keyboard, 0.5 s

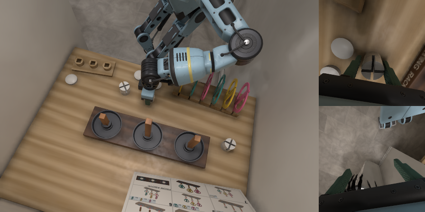R -290 435 1153, 0 100 0, 41 0 -91, 110. L 11 811 379, 0 100 0, -19 0 -98, 54. Base. Camera 834, 6 92 38, 100 -7 0

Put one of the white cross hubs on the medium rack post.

L> d2 r18 s3 x19
